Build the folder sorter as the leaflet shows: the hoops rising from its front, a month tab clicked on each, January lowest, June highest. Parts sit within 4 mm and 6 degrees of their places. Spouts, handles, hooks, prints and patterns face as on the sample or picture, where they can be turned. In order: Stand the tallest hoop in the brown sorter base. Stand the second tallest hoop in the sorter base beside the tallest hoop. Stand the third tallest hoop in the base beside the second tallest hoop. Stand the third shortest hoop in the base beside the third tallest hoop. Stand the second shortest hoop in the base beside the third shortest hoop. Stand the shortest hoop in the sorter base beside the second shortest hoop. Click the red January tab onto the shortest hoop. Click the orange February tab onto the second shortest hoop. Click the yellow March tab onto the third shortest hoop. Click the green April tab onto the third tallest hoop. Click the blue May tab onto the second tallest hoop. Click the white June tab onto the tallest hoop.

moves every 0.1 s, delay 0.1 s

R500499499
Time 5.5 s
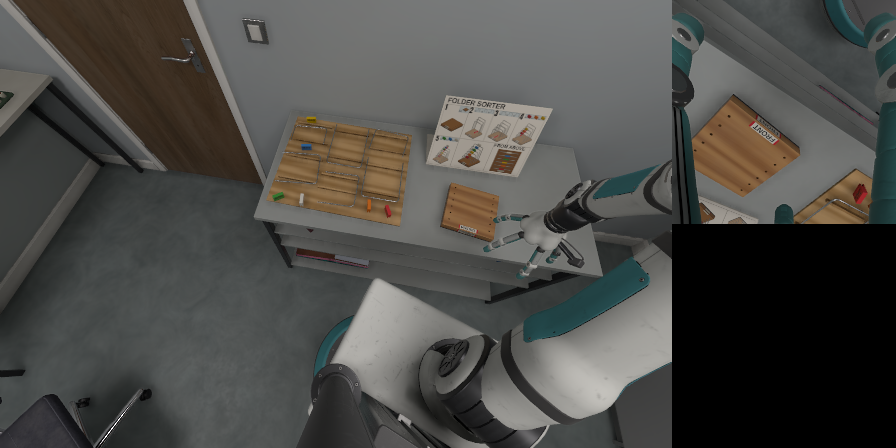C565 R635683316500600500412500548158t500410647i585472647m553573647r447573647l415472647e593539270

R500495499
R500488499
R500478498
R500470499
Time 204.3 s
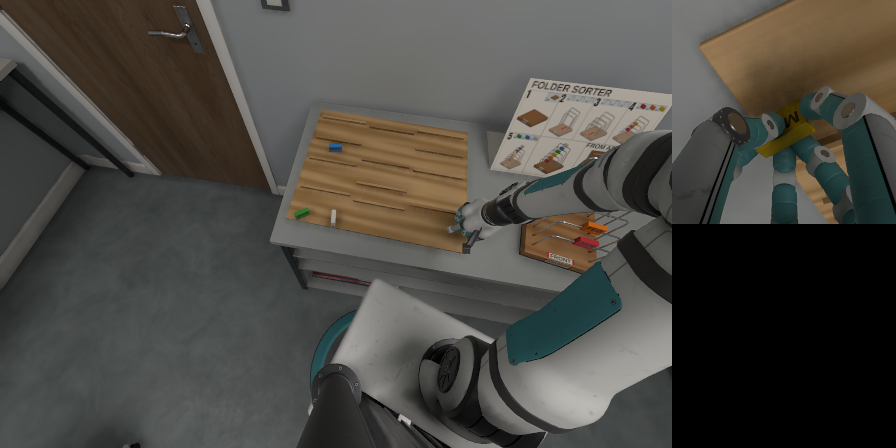C565 R598680331499597525497475597010t500487647i529492650m507511649r493511650l473492650e576532268

R501491499t500503498m502499499r498501499
R501482499t500505498m504500499r497501499
R500475499t500507497m502496498r499497498
R500477498t500508496m501493496r501493495l512501496
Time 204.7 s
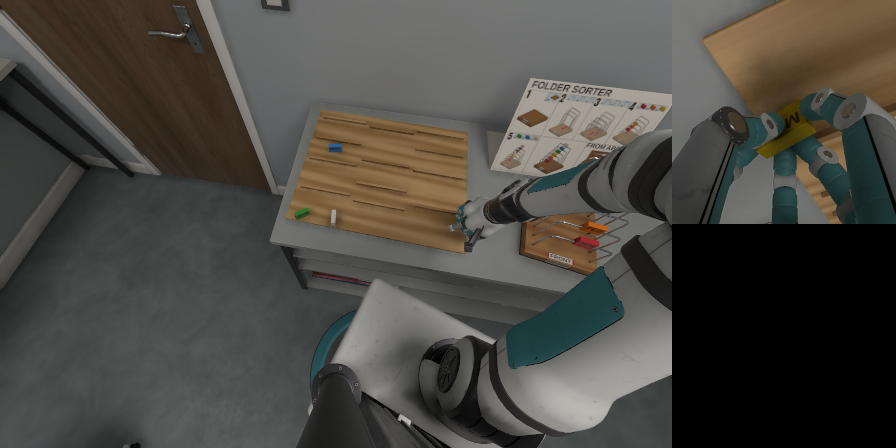C565 R598675331499597525497475597013t500487647i529492650m508513649r491513649l474493650e573530262

R500483499m498488494r504488494
R501490500
Rt500501499m497495498r503495499
Rt500503499m495493498r505493498
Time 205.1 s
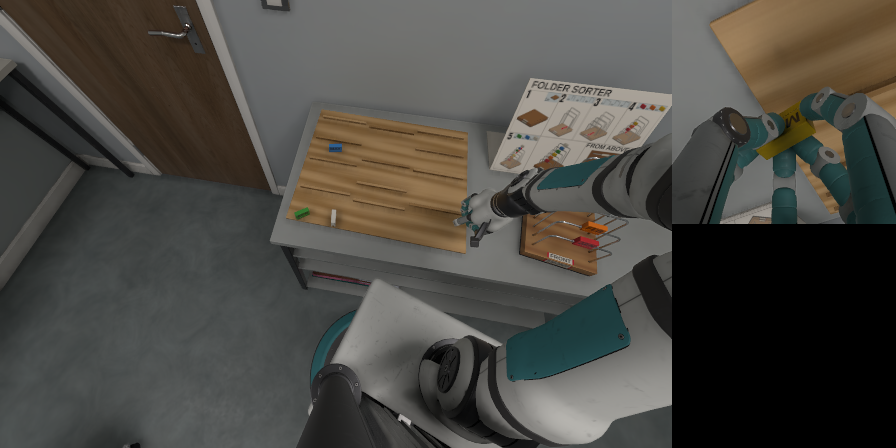C565 R598669331499597525497475597011t500486647i529492650m508511647r492511647l474492650e572528258

Rt500505498r505492498l512502496
R501499499t500507496m495491497r506490496
R505496498500501500500t500509495m494488494r507488493l512503495
R511492497500503500500t500511494m493486492
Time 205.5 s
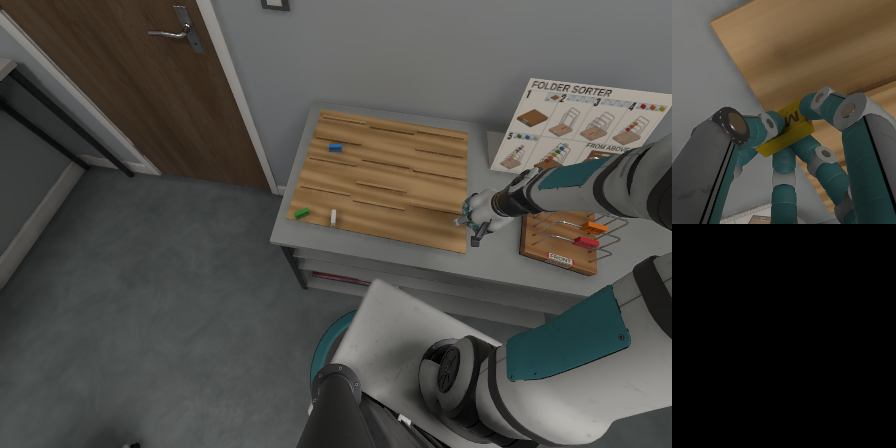C565 R598669331499597525497475597010t500486648i529492650m507511649r492510649l474491650e572528258

R521484495500505501500
R530477494500507501500
R539470493499509501500t500503499m499498498r501498498
R546466492498510501500t500505498m501499498r500500498
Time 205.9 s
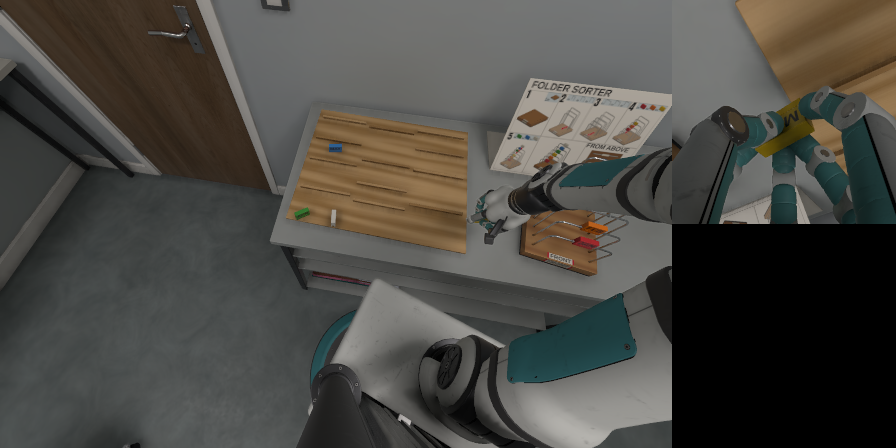C565 R609661329500597525506475597010t500486647i529491650m507510649r493510649l474491650e572527253

R550465491497510500500t500507497m502500499r500501499
R550467491497510499500t500509496m501498498r501498498
R551471491497509499500t500510495m499493496r503494495l512501496
R554475491497507499500i487501496m497489494r504489494
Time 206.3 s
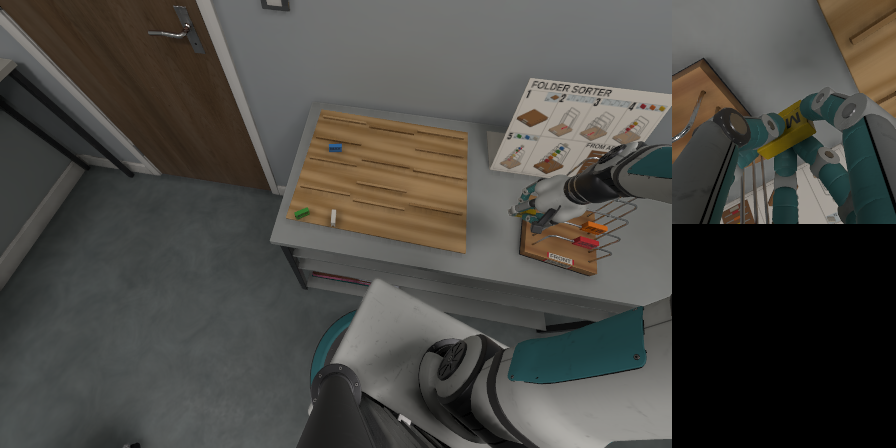C565 R630646326503598521520479596012t500488647i529493650m508513649r492513649l474494649e574527250

R556481491497506499500
R556485492497505499500
R553489494497504499500t500500499m497493498r502493498
R547492497498503499500t500501499m496491498r503490498
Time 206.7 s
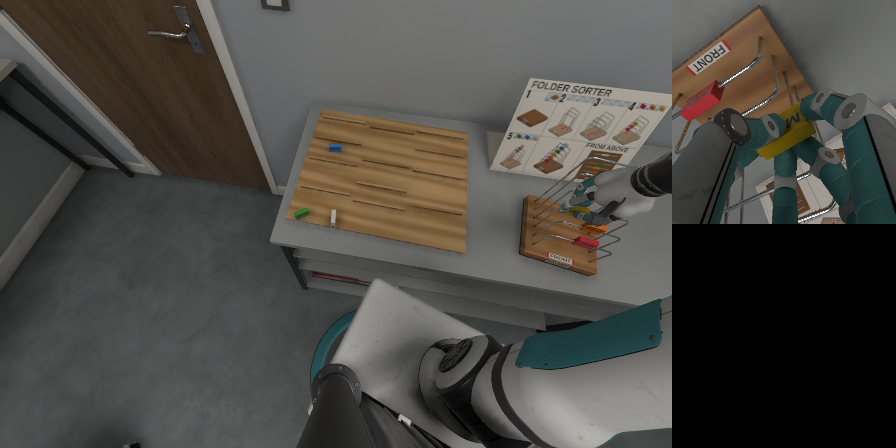C565 R652639323505598517528482594011t500487647i529492650m508512648r493512648l474493650e581529253

R536497502t500502498i487502496m497492498r502490498
R525501506499501499500t500505497m496489496r503488496l512503496
R513503506t500509495m494488493r505487492l512504495
R505503505t500512495i487504495r504490494
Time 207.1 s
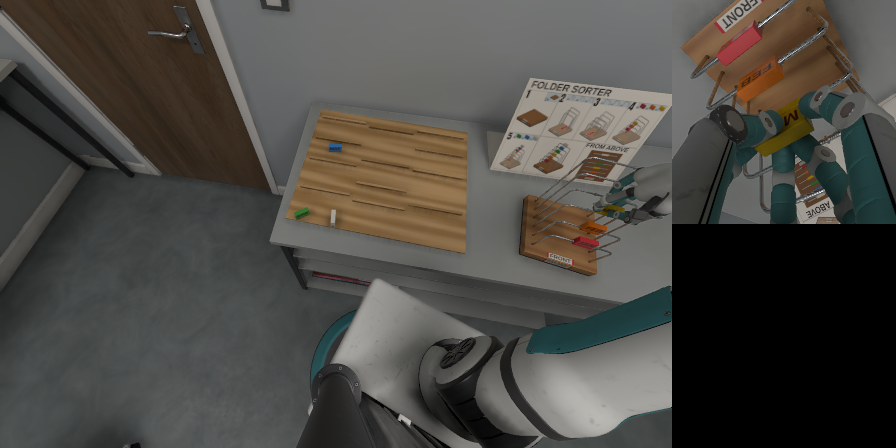C565 R669638324506599514531485594010t500484648i529490651m507509649r492509649l474491650e592534259

R500501503
Rt500505499m499499498r502499498
Rt500506497m501501498r501501498
R500499499t500508496i487503495m502501499r501501498l512503495
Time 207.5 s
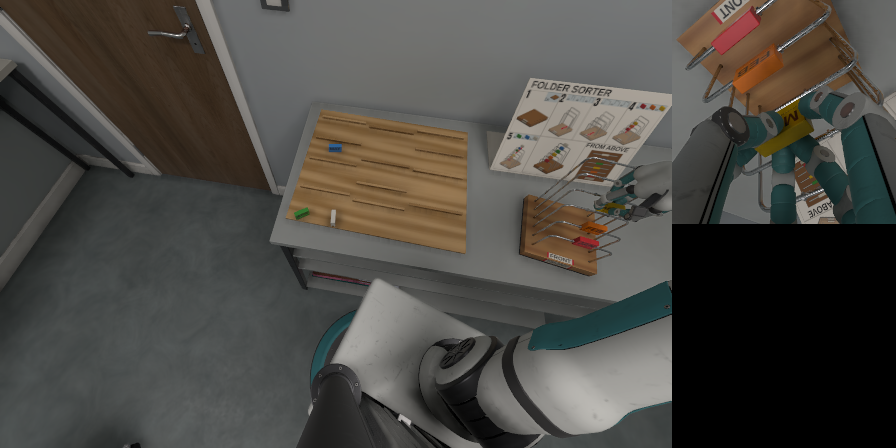C565 R669639325507599514531485594011t500486648i529491650m507511649r493511649l473492650e592534259

Rt500510495m500497497r502498497
R500501500t500510495i487501496m498492495r503493495l512500496
R500503500500501500500t500509495m496487494r504488494
R500505501499501501500
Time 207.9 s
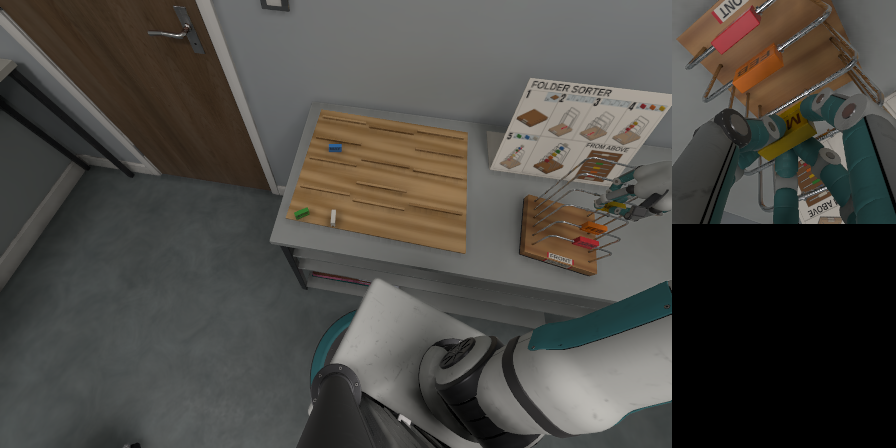C565 R670640325507599514531485594011t500488647i529493650m508513647r493513647l474494649e593535260

R500506502499502501500
R501505501499502501500t500501500m498495499r501495499
R500503500499501501500t500501499m497493498r502492498
Rt500503498m495490496r503491497l512501496
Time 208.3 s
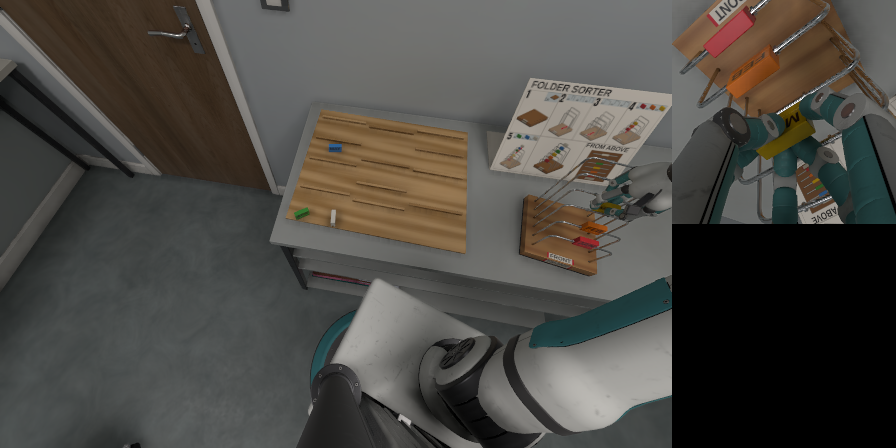C565 R670642326506599512533487593011t500486648i529492650m507511648r493512648l474492650e594536261

R500500499t500505497m495488494r503489496
Rt500508496i487503496m494486492r505488494l512503495
Rt500511495r506487493
hold
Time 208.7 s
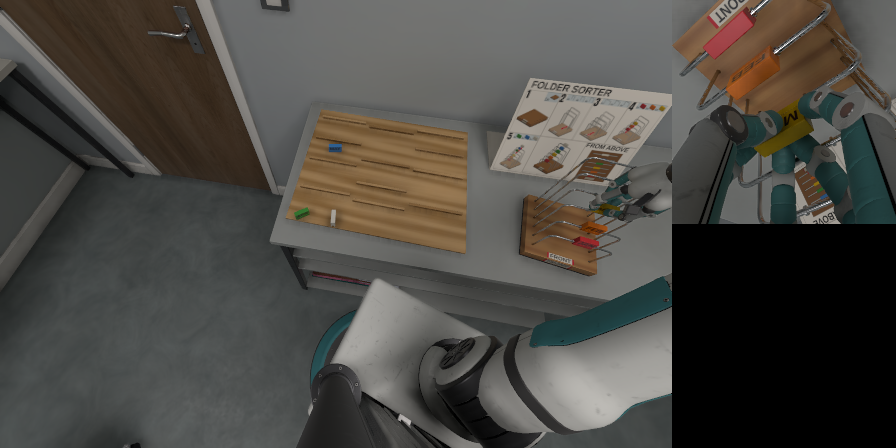C565 R670642326505599512533487593009t500485648i529490651m507509648r493509648l474491650e595536262

hold
R499500500
R499502500t500505498m498498498r501499498
R499504499t500508496m499499497r501501498
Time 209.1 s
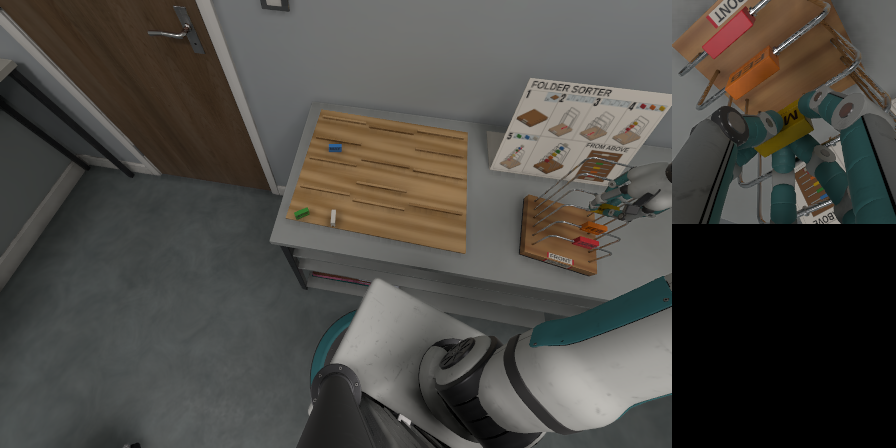C565 R670643327505599512533487593009t500485648i529491651m507509648r493509648l474491650e595536262

R499504499t500510495m499500498r500502499
R499504499t500512494m499497497r501498497l512502495
R500504499t500512494i487501496m497492495r503493496l512500496
R500503499t500511494m496487493r504488494l512499496
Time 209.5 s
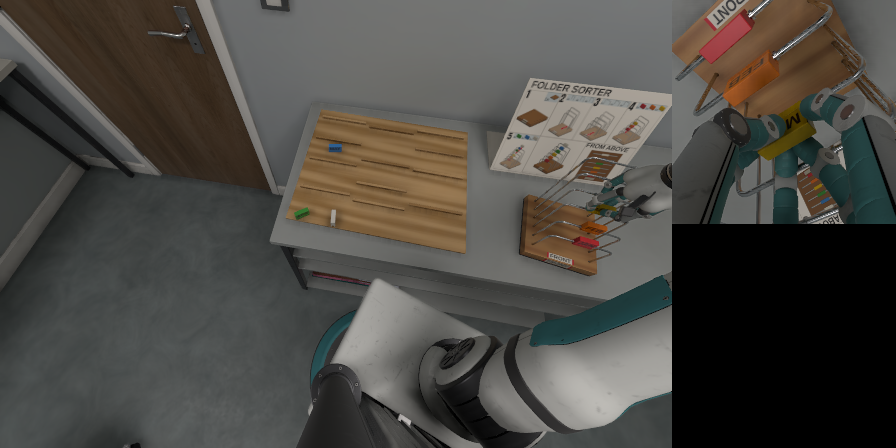C565 R670645326505599512533487593012t500488647i529493651m507513648r493513648l474494649e595537262

R500501500500500500500
Rt500499500m498494499r502494499
Rm497491498r503490497
R499501499500500500500m499490498r502489497l512500496
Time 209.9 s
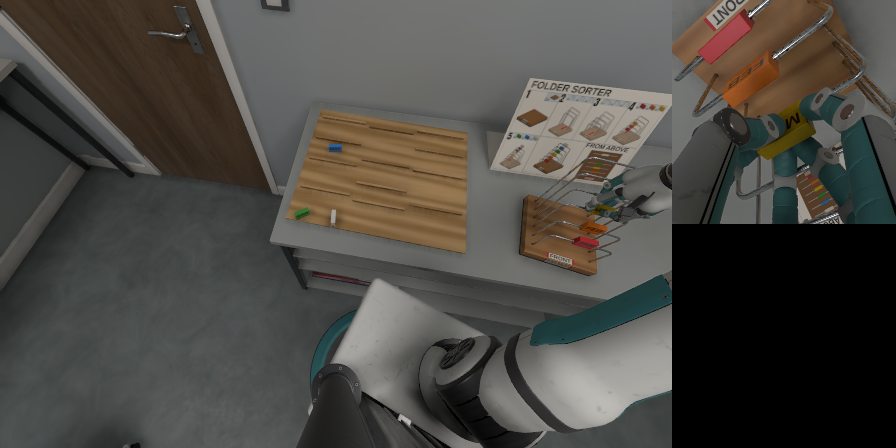C565 R670645327505599512533487593011t500486647i529492651m507512648r493512649l474492650e596537263

Rt500502499i487502496m498488496r503487495
Rt500505498m496486494r505486493l513503495
R499501497t500509496m496487492r505486492
R498501496
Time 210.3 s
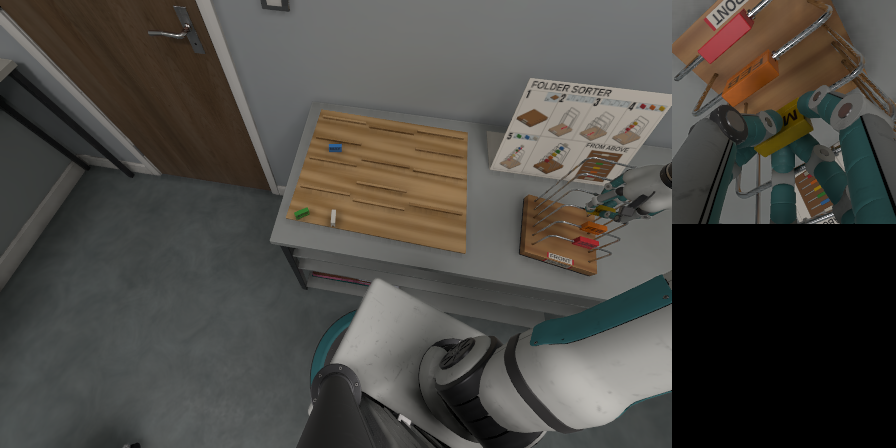C565 R670645326505599512533487593009t500484648i529490651m507509649r493509648l473491650e596537262

R498501494
R498501494t500505498m499499498r502499498
Rt500508497m498499498r501501499
R499500497t500511496m498500498r500503499
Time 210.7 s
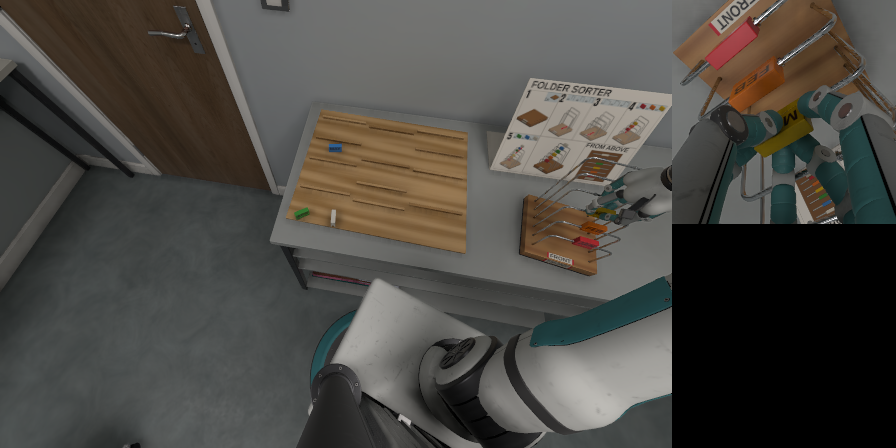C565 R669645325505599512533488593011t500486648i529491651m507511648r493511649l473492650e595536262

Rt500512494i487502496m497496496r501500498l513502495
Rt500512494i487500496m497492495r502496497l513500495
Rt500511493m496487493r504490494
Rt500503497i492499498m499494497r501495498l508499497
Rt500489499i510497500m504507500r495507501l491497500
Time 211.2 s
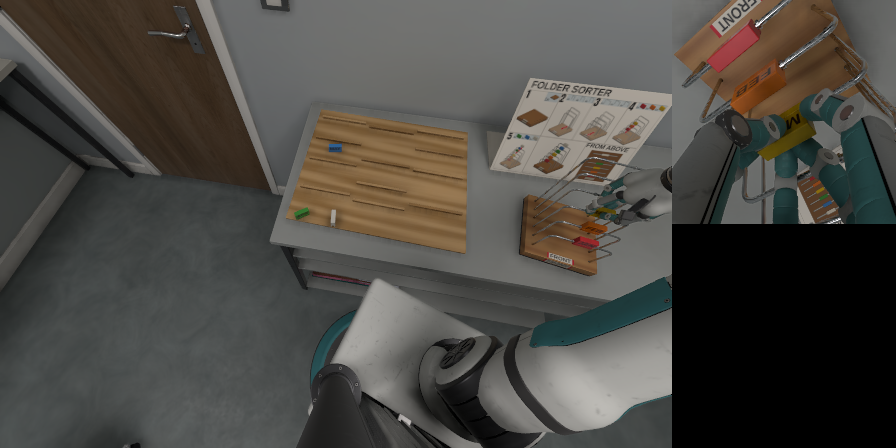C565 R669645324505599512533488593011t500488647i529493651m507512648r493513648l473493650e595536261

Ri508498499m504507500r496507500l492498499
Rt500489498i508499499m503507500l492499499
Rt500489500i508497498m504505500r497504500l492497499
Rt500494501i506497498m503501500r498500500l492496499
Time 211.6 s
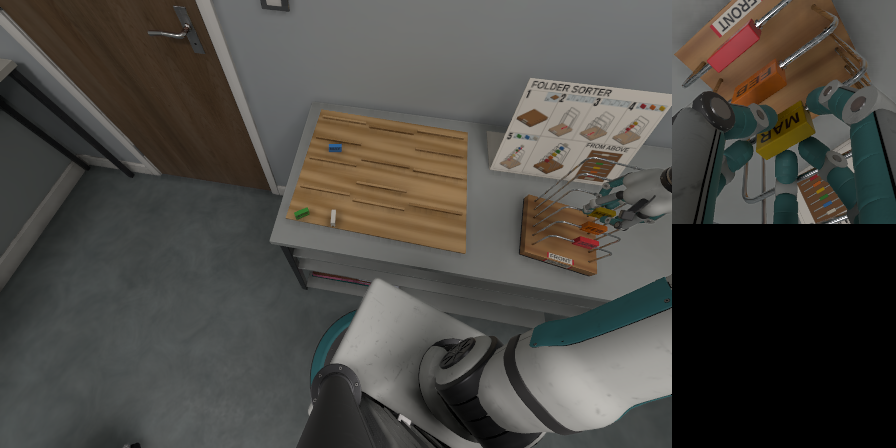C565 R669645324505599512533488593030t500475645i537491650m510519647r489519648l465491649e595536261

Rt500498502i504497498m502499500l494496499
Rt500501501i501498498r499499499l497497499
hold
Ri500499499m501499499
hold
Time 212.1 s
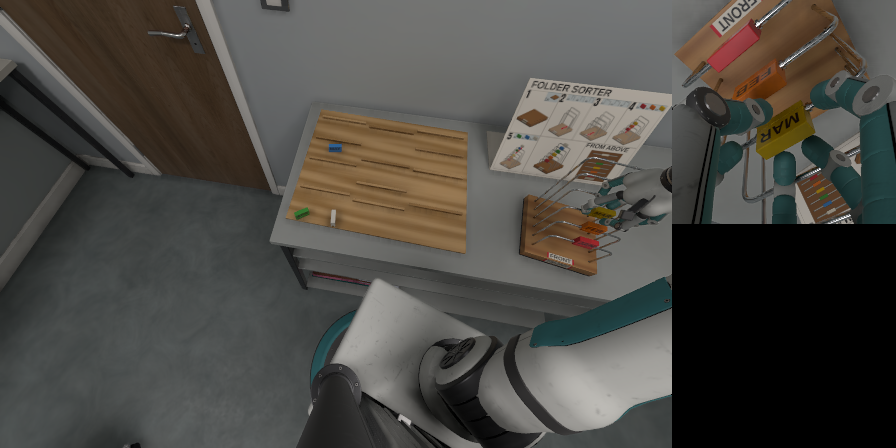C565 R669645324505599512533487593032t500473647i541487647m513518646r487518647l460487647e595536261

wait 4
R499500499
hold
hold
hold
R499497499
R499495499
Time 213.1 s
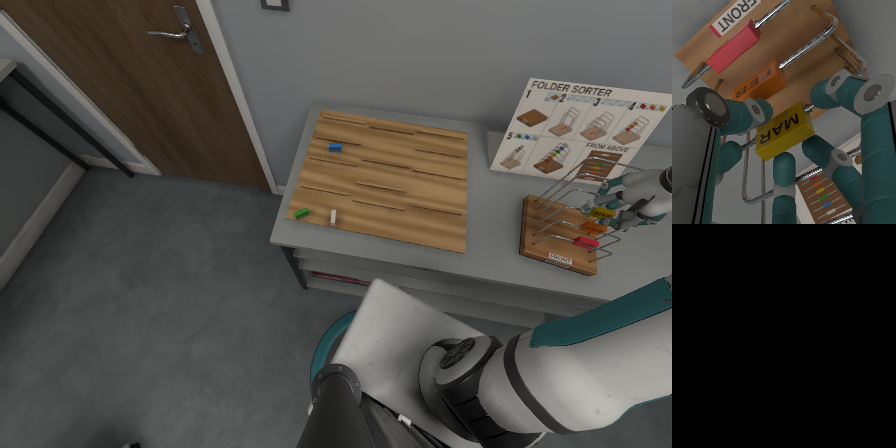C565 R669645324505599512533487593032t500473647i541487647m513518646r487518647l460487647e594536261

R500492499
R499489499
R492487499
R483486499499499501500
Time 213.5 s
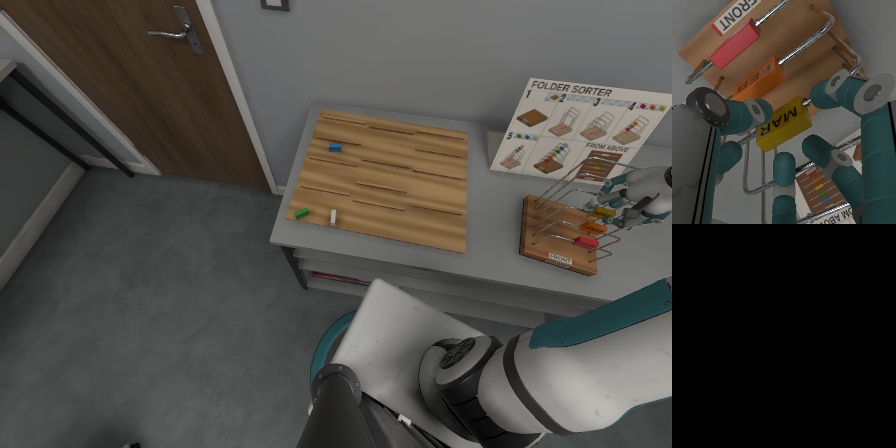C565 R668642324505599512533487593032t500473647i541487647m513518646r487518647l460487647e592535260

R469490499
R456496501498498501500
R444502504498497501500l500500499
R438507506498496501500
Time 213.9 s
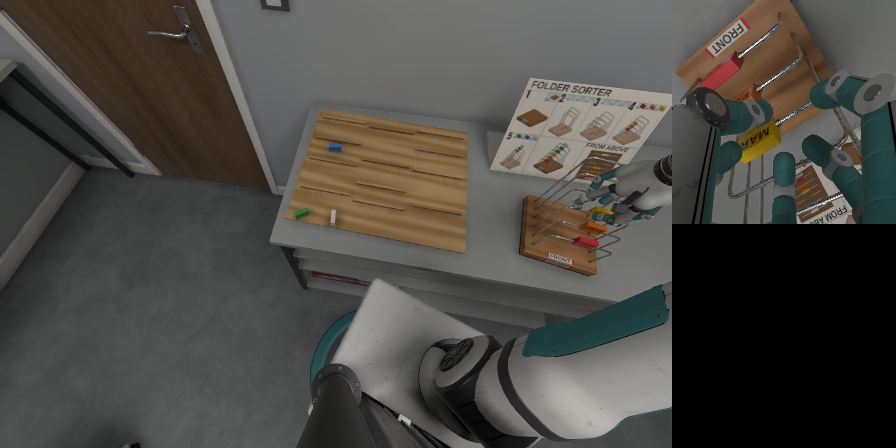C565 R656639325504599510532490594032t500473647i541487647m513518646r487518647l460487647e586531257

R436509506498495501500
R436510505499494501500
R436510505499493500500
R435509505499492500500
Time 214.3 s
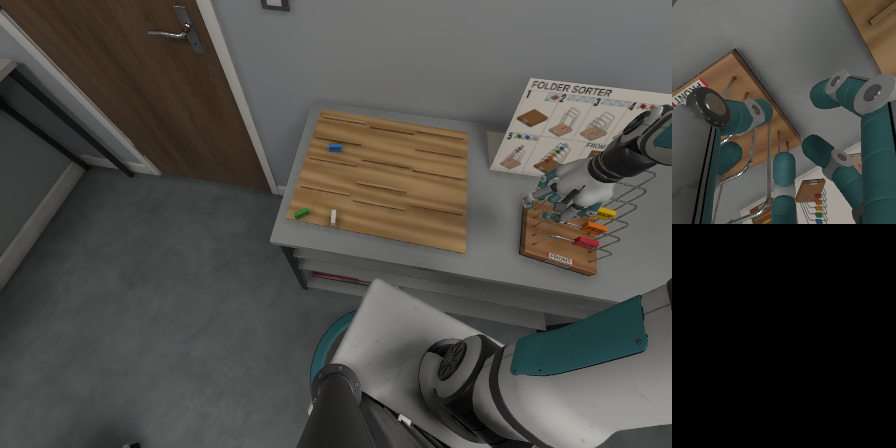C565 R625643328503600507524492597032t500473647i541487647m513518646r487518647l460487646e572527252

R435509505499491500500
R436509506500490500500
R436510506501490501500
R436509505501489501500
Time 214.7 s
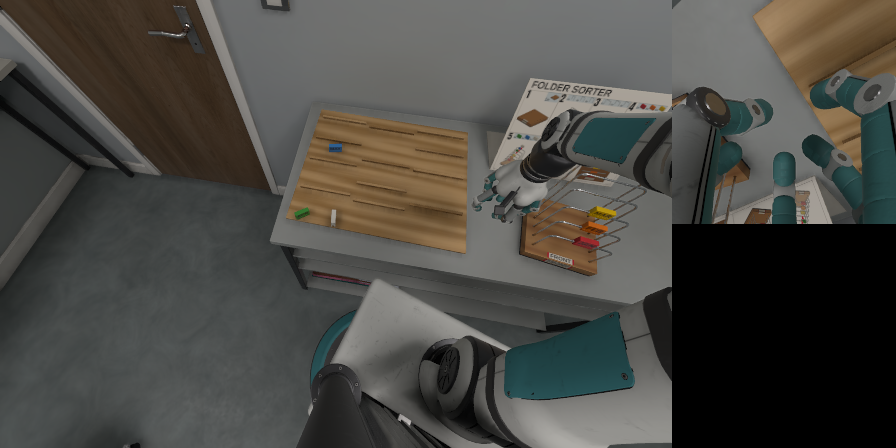C565 R597647331504600507510493599032t500473647i541487647m513518646r487518647l460487646e565525249

R437509505501489500500
R437509506501488500500
R436510506501488500500
R436510506502488501500
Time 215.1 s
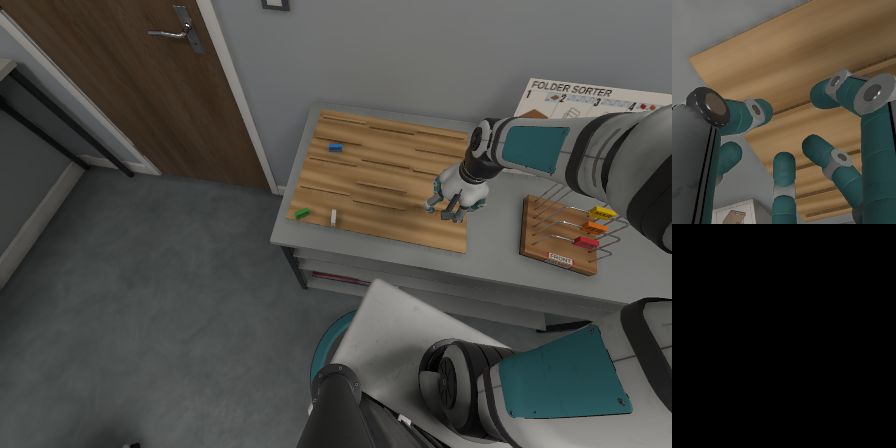C565 R569652333503600508493492599032t500473647i541487647m513518646r487518647l460487646e560525250

R436510506503488501500
R436509506502489501500
R436509507503490502500
R436510507503490502500
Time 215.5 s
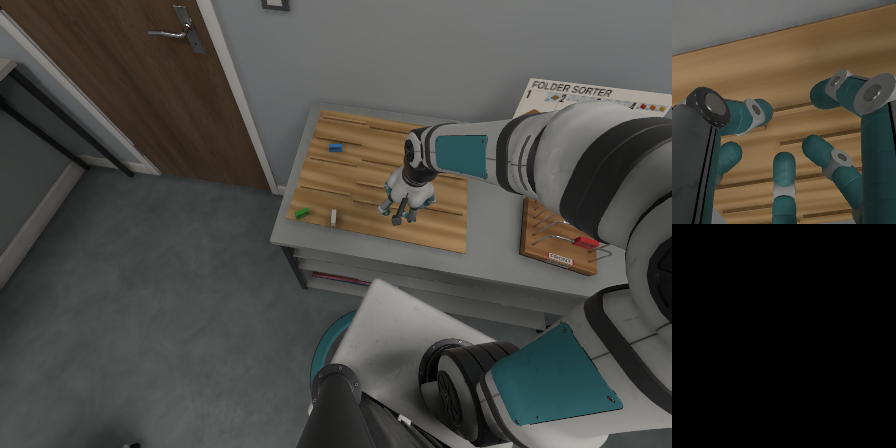C565 R540656336502599511476489597032t500473647i541487647m513518646r487518647l460487646e555527255

R436510506503490503500
R436509506504491503500
R436509506504493503500
R436510507504494504500
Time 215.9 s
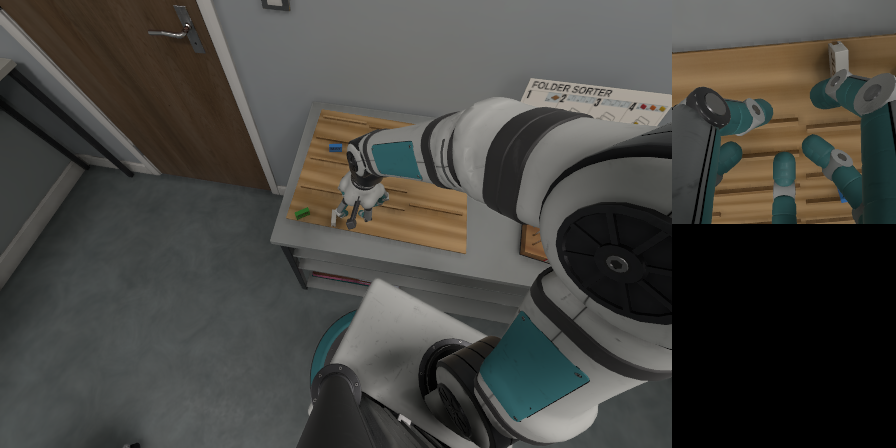C565 R512661338498599516463484592032t500473647i541487647m513518646r487518647l460487646e545530262

R438511507504494505500
R442511506504495505500
R453512505504497504500
R466513504503498503500
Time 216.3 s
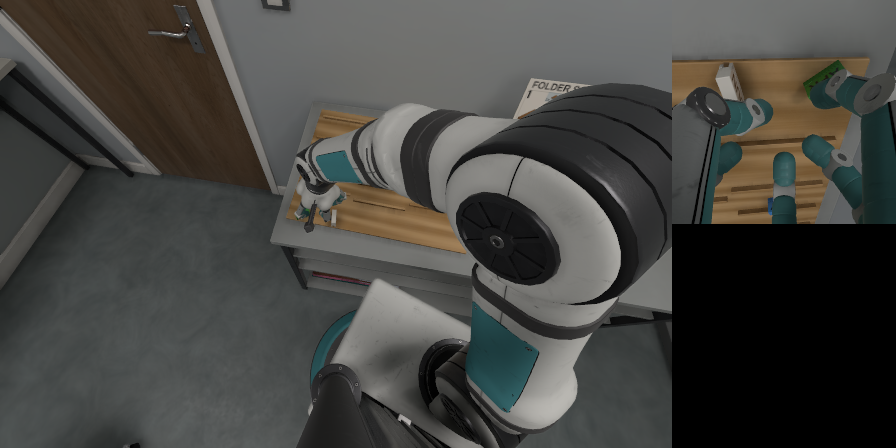C565 R486666341491597521458477588032t500473647i541487647m513518646r487518647l460487646e534535268

R481512503
R493509501501499502500
hold
R501500500
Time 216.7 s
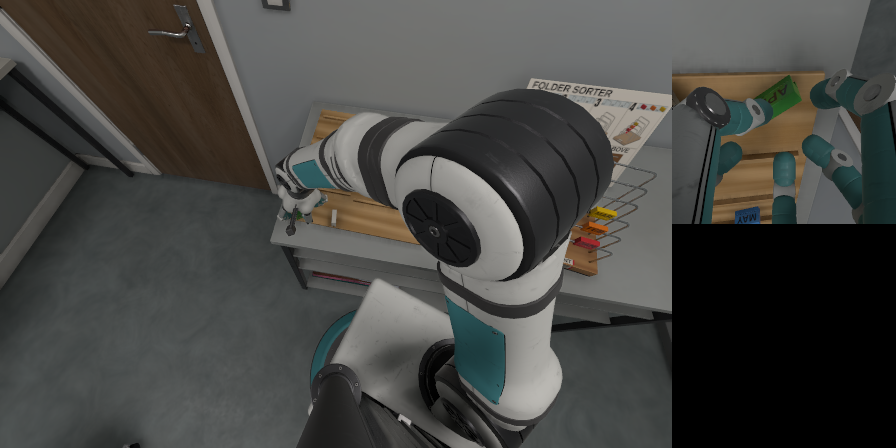C565 R479671342489597523457474586032t500473647i541487647m513518646r487518647l460487646e531538271

R500499500
hold
hold
hold
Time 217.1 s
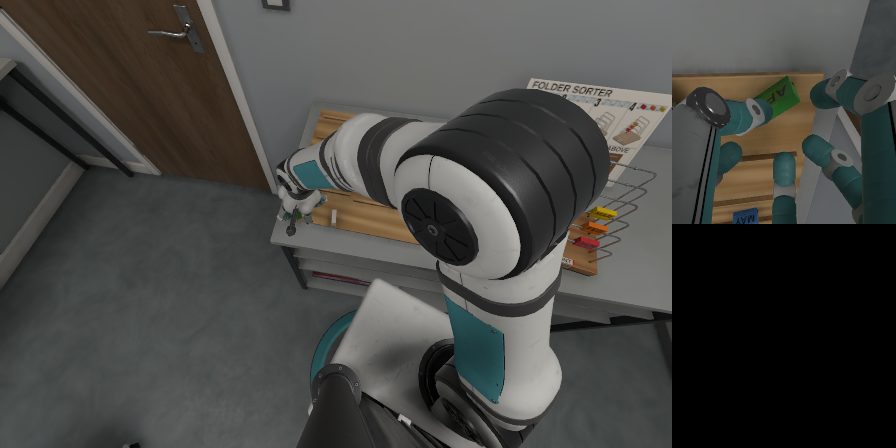C565 R479671342488597523457474586032t500473647i541487647m513518646r487518647l460487646e531538271

hold
R502499500
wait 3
R501502499
R501506500
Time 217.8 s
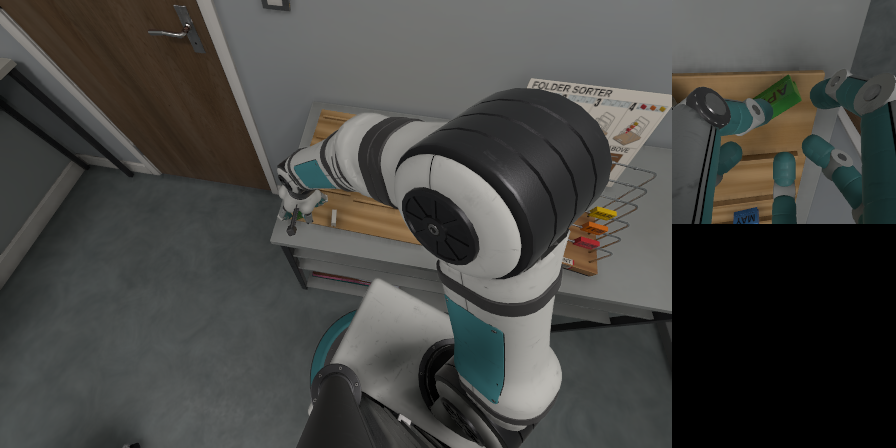C565 R479671342488597523457474586032t500473647i541487647m513518646r487518647l460487646e531538271

R501511501499501500500
R500515501
R500515500
R501513500
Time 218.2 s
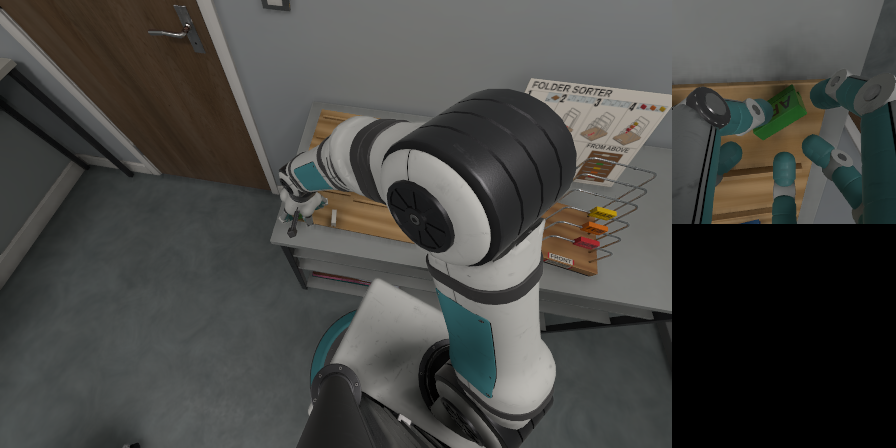C565 R479677343489597522458475587032t500473647i541487647m513518646r487518647l460487646e528541275

R501508500
R501504499
hold
hold
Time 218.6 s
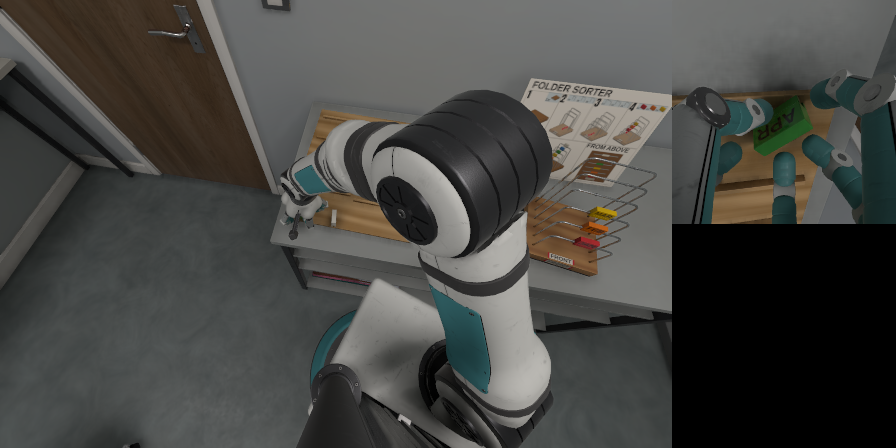C565 R479680343488597523458475587032t500473647i541487647m513518646r487518647l460487646e527542276

hold
Rt500512501i493502502m495494500r504493500l507502502
hold
Rt500513500i493502502m495494500r504494500l507502502
Rt500507499i492503501m495494500r505494500l507502501
Rt500505498i490503500m496494499r504495499l509503500
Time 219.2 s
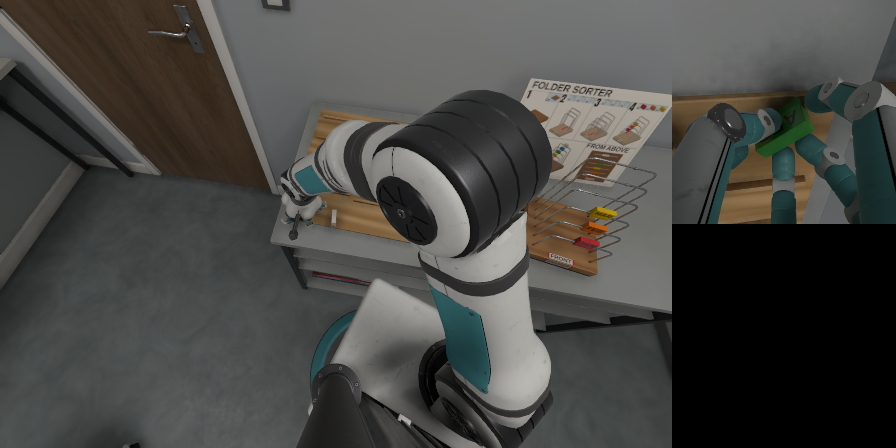C565 R479680343488597523457475587015t500485648i534489649m509513647r490513647l466489649e527542276

Rt500507497i489503499m496493499r505494499l510503500
Rt500509495i488504498m496493499r505493498l511504499
Rt500511494i487504496m496492499r505492498l511504498
Rt500513492m495489496r506489495l513504496
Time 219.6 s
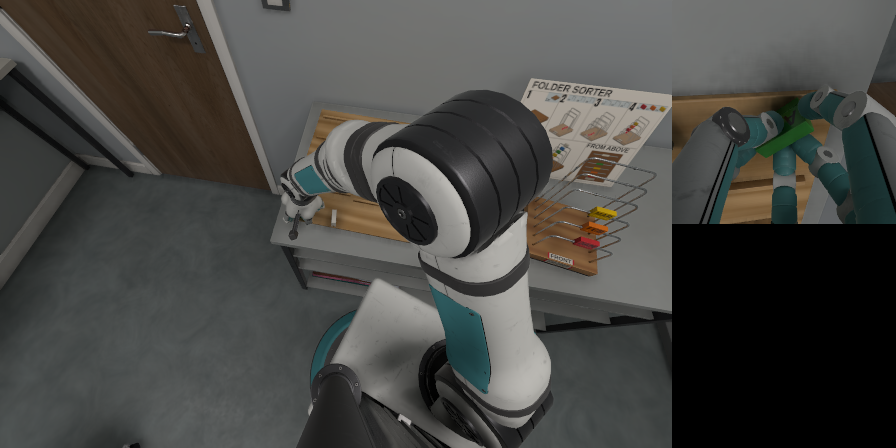C565 R479680343488597523458475587012t500486648i529491650m507512649r492512649l472491650e527542276

Rt500513491m494487492r508486491
Rt500514491i487503496m497490494r505488493
hold
hold
